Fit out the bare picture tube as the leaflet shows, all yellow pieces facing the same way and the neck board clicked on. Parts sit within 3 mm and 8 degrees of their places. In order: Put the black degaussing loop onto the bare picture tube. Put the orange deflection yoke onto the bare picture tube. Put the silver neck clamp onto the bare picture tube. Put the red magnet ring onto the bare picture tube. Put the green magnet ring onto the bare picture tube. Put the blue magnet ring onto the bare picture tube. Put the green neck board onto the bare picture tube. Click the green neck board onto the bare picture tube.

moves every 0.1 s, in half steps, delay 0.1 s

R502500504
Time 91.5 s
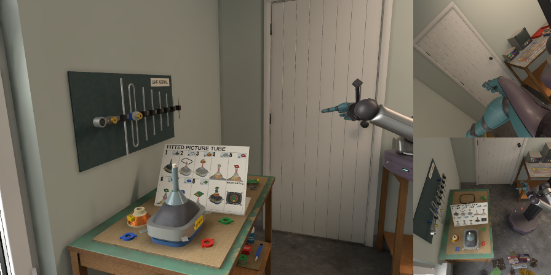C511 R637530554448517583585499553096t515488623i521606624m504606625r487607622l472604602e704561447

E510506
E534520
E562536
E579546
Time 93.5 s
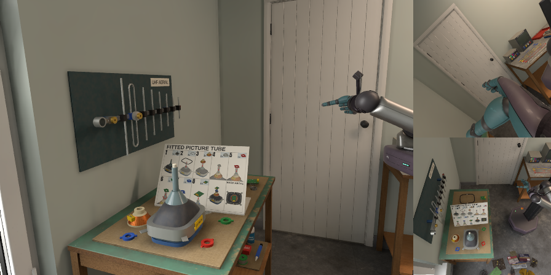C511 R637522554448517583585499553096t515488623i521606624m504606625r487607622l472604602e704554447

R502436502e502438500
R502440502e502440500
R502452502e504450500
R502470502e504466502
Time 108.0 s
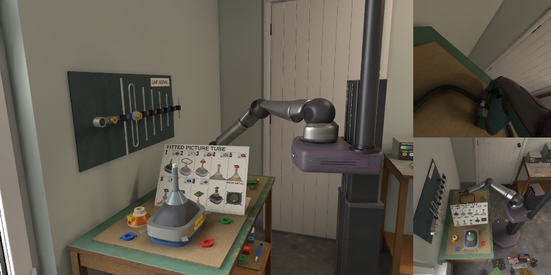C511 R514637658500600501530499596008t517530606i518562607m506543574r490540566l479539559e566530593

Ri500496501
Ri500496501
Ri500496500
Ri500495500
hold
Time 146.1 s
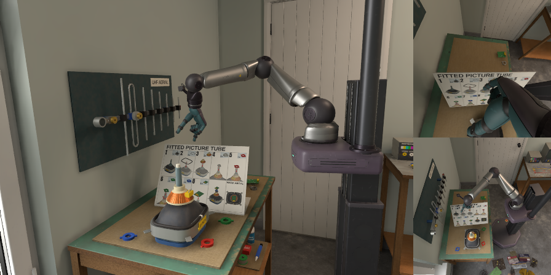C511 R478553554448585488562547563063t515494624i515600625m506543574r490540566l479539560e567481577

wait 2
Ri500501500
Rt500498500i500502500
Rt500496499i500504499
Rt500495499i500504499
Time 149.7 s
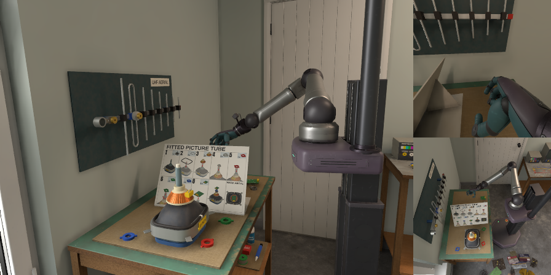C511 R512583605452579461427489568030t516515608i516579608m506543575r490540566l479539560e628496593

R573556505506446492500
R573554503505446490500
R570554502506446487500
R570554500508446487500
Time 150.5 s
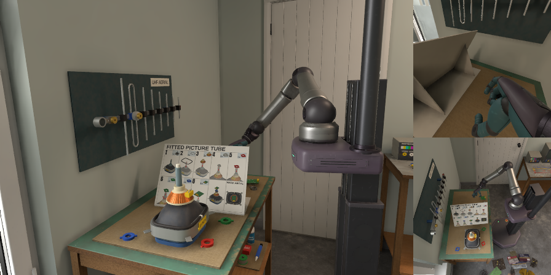C511 R534600606487586450402495518030t516515608i516579608m506543575r490540566l479539560e617493594

R575562492514446491500
R577564491515446493500e482532514
R578568489516446497500e490534514
R580572486516448499500e496536514
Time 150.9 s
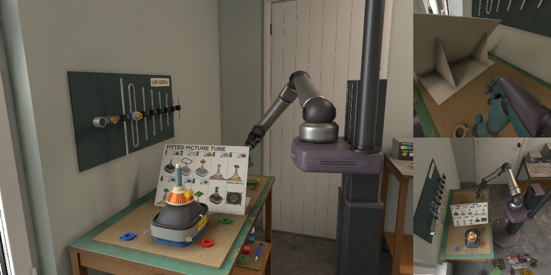C511 R546610605504589455401500490030t516515608i516579608m506543575r490540566l479539560e615498596

R573572484513454502500e502542514
R562566484511460503500
R542548486508472504500
hold
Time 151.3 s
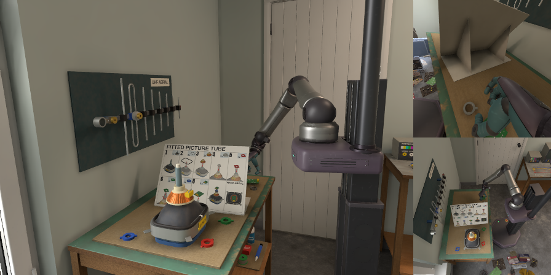C511 R557621604513592464406500466030t516515608i516579608m506543575r490540566l479539560e614504598

hold
hold
hold
hold
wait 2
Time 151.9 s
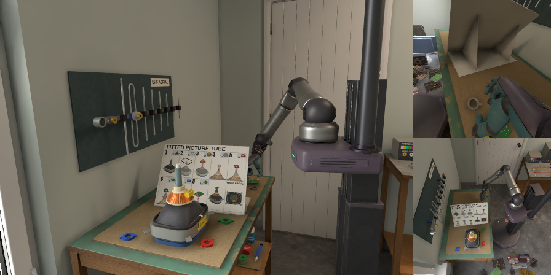C511 R559623603514593466408500462030t516515608i516579608m506543575r490540566l479539560e615506599

R499500496
R498500494
hold
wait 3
R500516487500502500500
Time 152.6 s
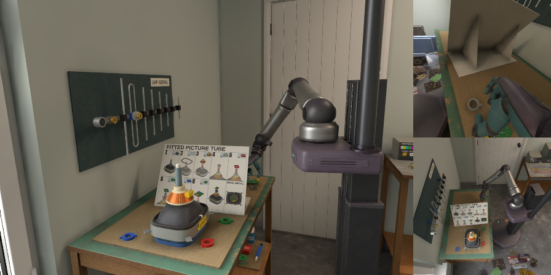C511 R559623602514593466408500462030t516515608i516579608m506543575r490540566l479539560e615506599

R498534475500504500500
R498550469500506500500
R499554471500506500500
R499550479500506500500
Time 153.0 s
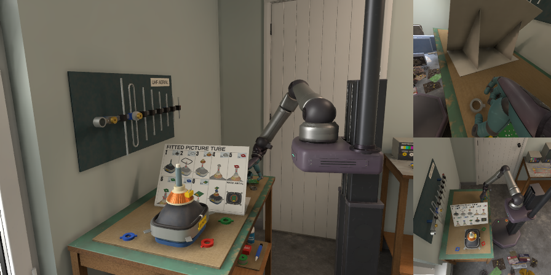C511 R558628599514593465407500464030t516515608i516579608m506543575r490540566l479539560e615508600

R499546484
R499536490
R499528492500502500500
R501518496
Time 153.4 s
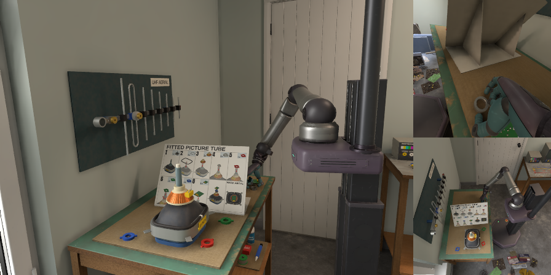C511 R558635597513593465406500466030t516515608i516579608m506543575r490540566l479539560e615514601

hold
hold
hold
Rt500504500i501494500
Rt500511499i501488500
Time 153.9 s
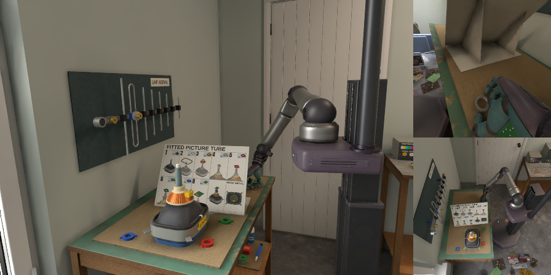C511 R558636597513593465406500466030t517516607i516579608m506543575r490540566l479539560e615515601

hold
Rt500504500i501495500
Rt499497500
Rt499499500i500497499m500500499r500500499l500500499
Rt499502499i501495498m500500497r500500497l501500497
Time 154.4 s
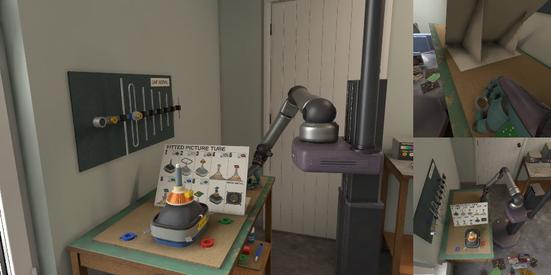C511 R558636597513593465406500466019t518522606i517569608m506543575r490540566l479539560e615515601

Rt499505499i501494498
R501494497m500500497r500500497l501501497
R499456498t500506499i501492498m500500497r500500497l501500497
R499410496m500500497r500500497l500500498
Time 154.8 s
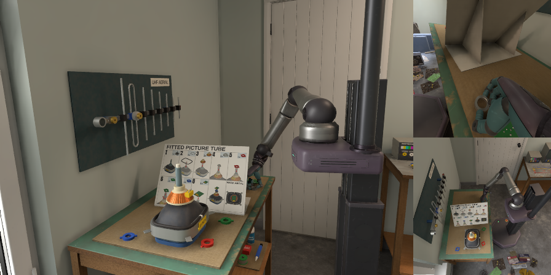C511 R558636597513593465406500466018t517522606i518568608m506543571r490540563l479539557e615515601

R498370494t500504499i501494498m500500497r500500497l500500498
R497350492t499502499i500496498m500500497r500501497l500500498
R496344489m500500497l500501498
R494342487i500495498m500501498
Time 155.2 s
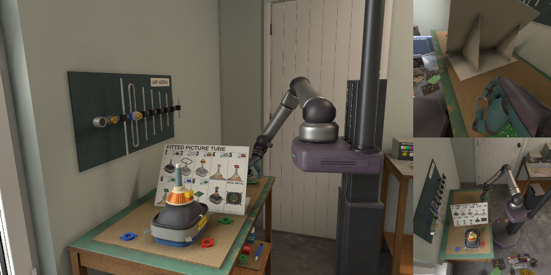C511 R558621597513593465406500466018t517523607i517568608m506543568r490540559l479540554e617502598

R491342484i501494498m500501498r500502499l500501499
R487342479t500503499i501493498m500501498l500501499
R482344472t500504498r499501499
R476346466t500505498i501492497m500500498r499501498l500501499
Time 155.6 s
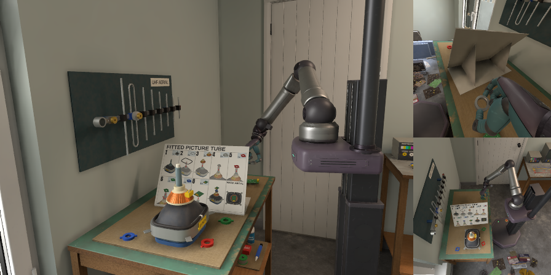C511 R556598595512593465406500466018t517523607i517568608m506544565r490542558l478541552e618484589

R466352454t500506498i502491497
R456360443
R442378426500508500500
R431400411500516500500i501491496m500501500
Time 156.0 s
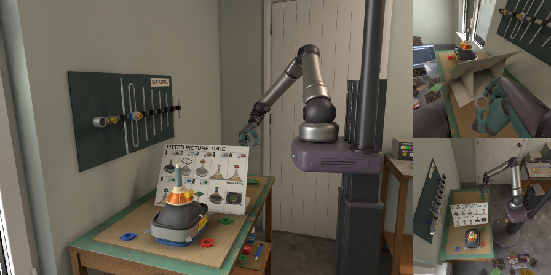C511 R552575590512593465406500466018t517523607i518568608m506544563r490543556l478542551e618468577

R419430396500524500500
R410456386498532501500
R406476381498536501500t500504498i501493497
R404488380498540501500
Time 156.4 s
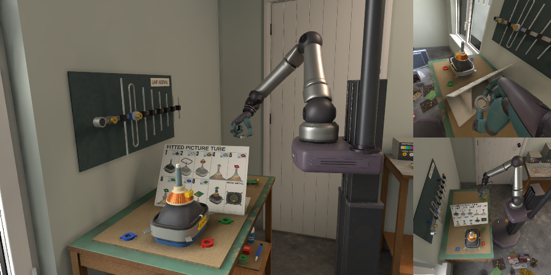C511 R540562576509593464403500476019t517523607i517568608m506545563r490543556l478542551e614457565

R405496378500540500500
R405498378500542500500t500505498i502492497
R405500378501544502500
R405500378501544502500i501491496
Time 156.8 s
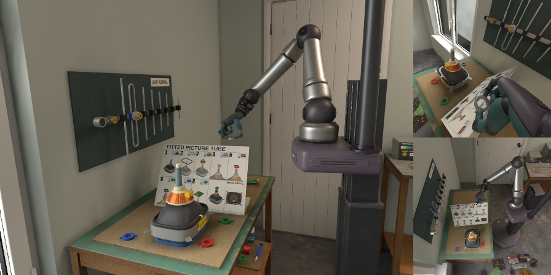C511 R525561558502593463400500496019t518523607i517568608m506545563r490543556l478542551e609452557

R405500378501546502500
R405500378500546500500
R402500376500546500500
R402500376501546502500
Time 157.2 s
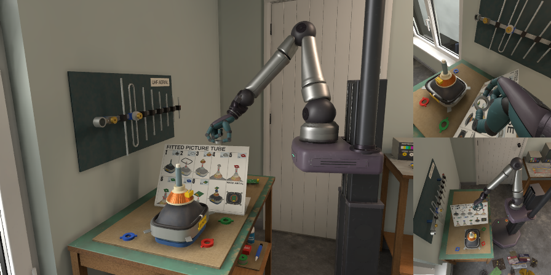C511 R510561539493593463402500519019t518523607i517568608m506545563r490543556l478542551e602450552

R402498376501544502500e398500452
R403498378501544502500e392508453
R403498378501542502500
R404502376500540500500
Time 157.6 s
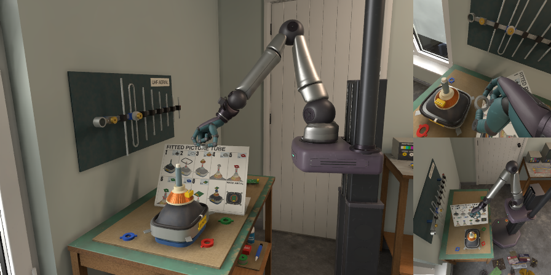C511 R494561521484593466409500541019t518523607i517568608m506545563r490543556l478542551e587450546

R407508377500538500500t499505498i501492497
R413514383500536500500t499504498i501493497
R428524402502530499500t499502499i501495498
R446532427502524499500t499501499m500499501r500500501l501499501
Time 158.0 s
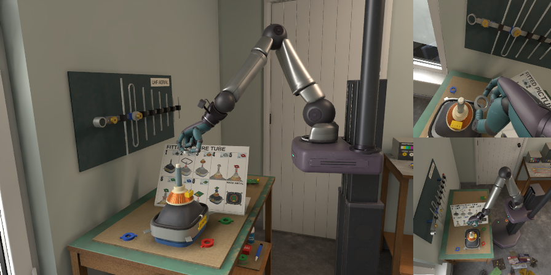C511 R479562503478593469419500559019t518523607i517568608m506545563r490543556l478542551e568455541

R469528456m500499502
R486518477501508502500r500499502
Rm500500502l500500501
hold
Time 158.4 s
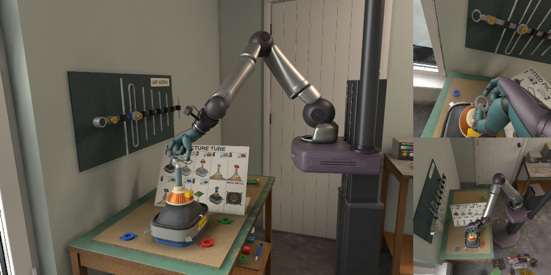C511 R472567494475593473426500567018t517523607i517568608m506544565r490542557l479541552e556462537

hold
hold
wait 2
R504498505
R504496507
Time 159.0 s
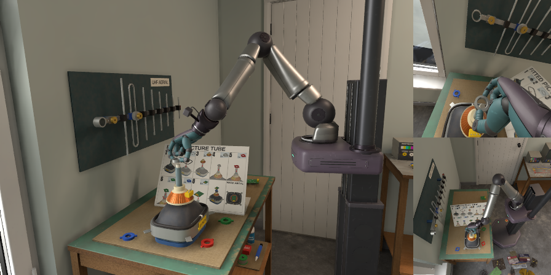C511 R472567493474593473426499567019t517523607i517568608m506545566r490542558l478541553e555462537

hold
hold
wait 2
R503504503502498499500
R504510505
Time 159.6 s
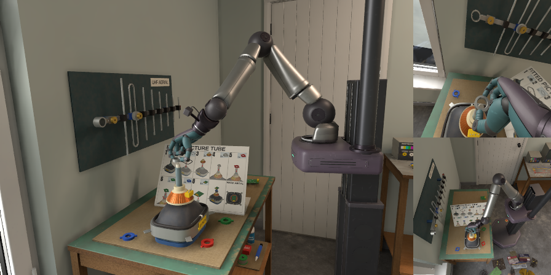C511 R472567494474593473426499567019t517523607i517568608m506545566r490542558l478541553e556462537

R504518505504496501500
R505524503
R505528503
R503532501498500501500
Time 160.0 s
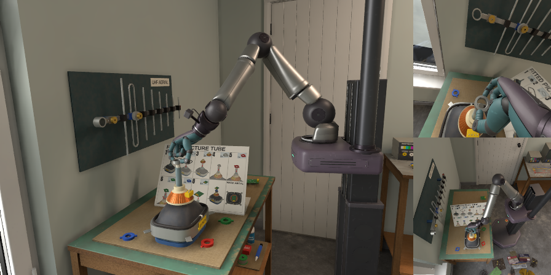C511 R472569495475593474425498566019t517523607i517568608m506545566r490542558l478541553e555462537

R503542503492500507500e472530518
R503554503484500514500
R503564503478500518500
R503568503479500520500
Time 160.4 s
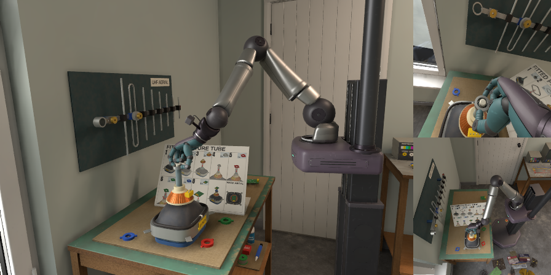C511 R472575494473592472425498566019t517522607i517568608m506545566r490542558l478541553e551466539

R503568501484500514500
R503566501
R503554501
R503538501
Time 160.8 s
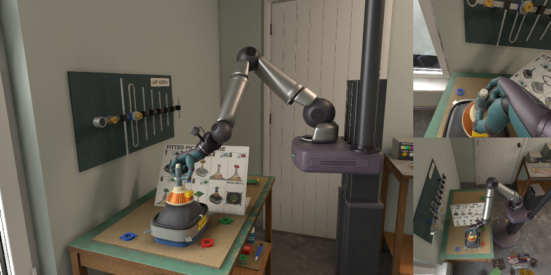C511 R472585494466586463425498566019t517522607i517568608m506545566r490542558l478541553e544476544

R503522501
hold
hold
R503500501t500503499
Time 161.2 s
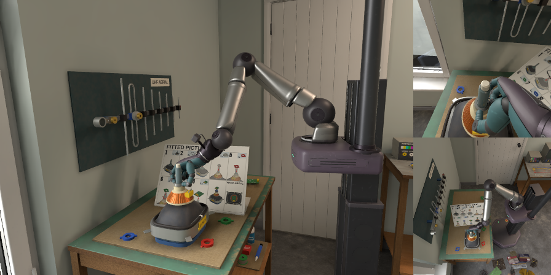C511 R472590494465586463425498566019t517522607i517568608m506545566r490542558l478541553e541480545

hold
hold
Rt499502499i500497499
Rt499500500i500499500
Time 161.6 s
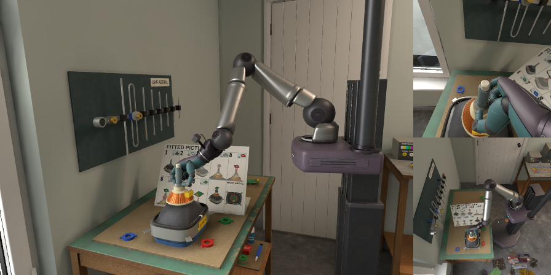C511 R472590494465586463425498566018t518523607i517568608m506545566r490542558l478541553e541480545

Rt500497500i500502500
Rt499495500i500504500
Rt498490503i499511500m500500502r500500502l500500501
Rt497490503m500499505r500498503l500500503
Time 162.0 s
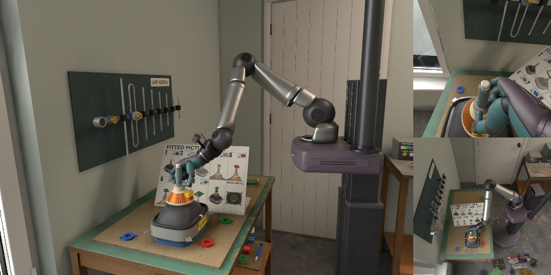C511 R472590494465586463425498566023t518519607i517571608m506545566r490542558l478541553e541480545

Rt496491503i499506500m500500506r500497504l501498505
Rt498498500m500499505r500498503
R503494501t501503498m500500504r500500502l501499503
R505486503t501504498m500500502r500500502
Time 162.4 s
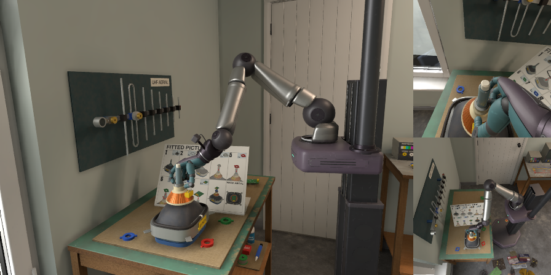C511 R472590494465586463425498566035t515511609i516579608m506544572r490539563l479539558e541480545

R509472508m500500502r500500502l500500502
R515456514r500500502
R523434518501506504500r500501501
R530410520504516511500r500501501e556432486
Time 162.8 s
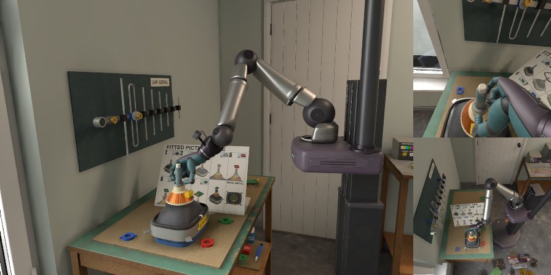C511 R473586495465586463425498566031t516515608i516579608m506543575r490539565l478539560e544477545

R537398509508528516500e554430465
R551400494511536520500e541438446
R565422468515540520500e514458426
R578452449518542522500
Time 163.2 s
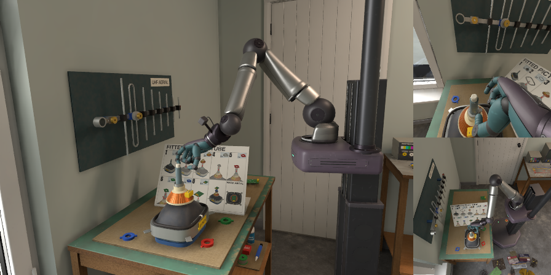C511 R478572497454584471435490575031t516515608i516579608m506543575r490540566l478539560e552467542

R579490438518544522500
R569530441520544521500
R552566453521544518500
R536590467523542518500
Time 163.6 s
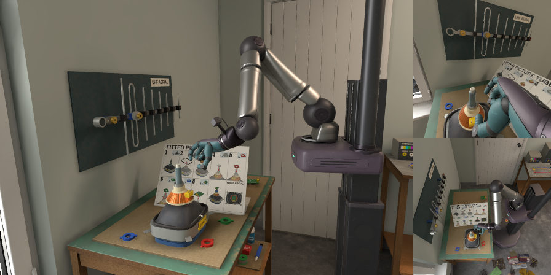C511 R488570489441580490455477586031t516515608i516579608m506543575r490540566l478539560e546467528

R524604477525542517500
R518612484525542517500
R513618489526542515500e441642372
R510620491525542513500e466630364
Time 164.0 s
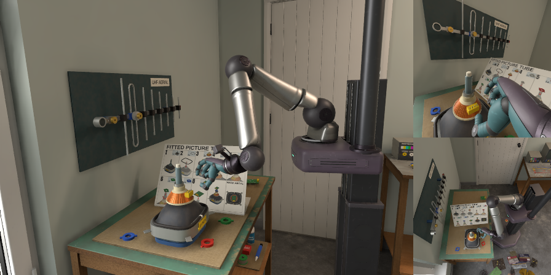C511 R491585486435574514477464590031t516515608i516579608m506543575r490540566l478539560e531486510

R506616494523538511500e489616358
R504604494520532510500e502606373
R503580497515524508500e507582407
R504550499
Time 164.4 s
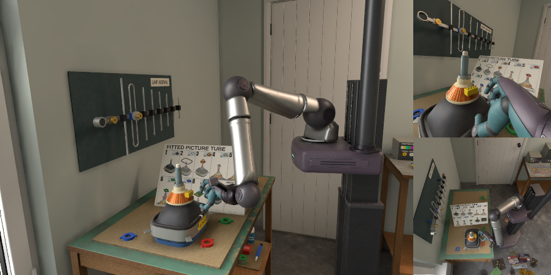C511 R492602486435568535497452588031t516515608i516579608m506543575r490540566l478539560e527505489

hold
hold
hold
hold
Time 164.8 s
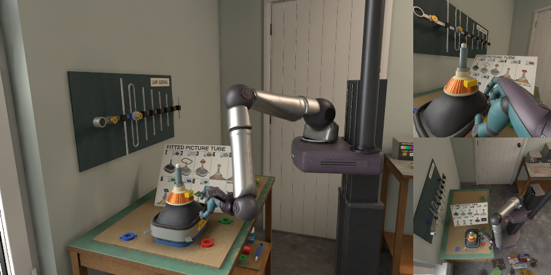C511 R492607486436566540502450586031t516515608i516579608m506543575r490540566l478539560e528511483

hold
R501516504
R500532506
R500540506
R500536506
